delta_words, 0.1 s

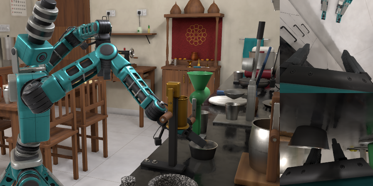R 219 420 1147, 79 61 5, -22 22 95, 33. L -161 205 1419, 0 100 0, -38 0 93, 94. Camera 456, 0 20 98, 100 1 0

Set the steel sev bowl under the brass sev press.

R right 5 down 3 tipaway 0 L right 0
